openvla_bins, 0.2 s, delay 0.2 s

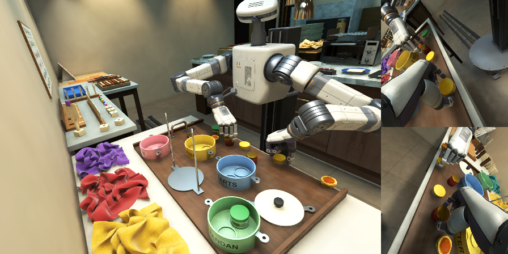R 169 44 882, 11 89 44, 39 36 -85, 23, tips 15 20 124, 15 72 126, 6 44 74, -10 40 65, -21 39 59. L 325 109 736, 10 90 43, 54 31 -78, 33, tips 15 -14 124, 15 -80 126, 6 -43 74, -10 -40 66, -22 -39 59. Base. Camera 488, -10 -90 -43

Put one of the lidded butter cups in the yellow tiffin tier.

109 105 117 128 129 128 19 128 129 128 128 127 128 128 128 126 128 128 127 128 128 127 128 128 128 128 128 128 88 128 128 128 128 128 128 128 128 128 128 128 128 128 128 128 128 128 128
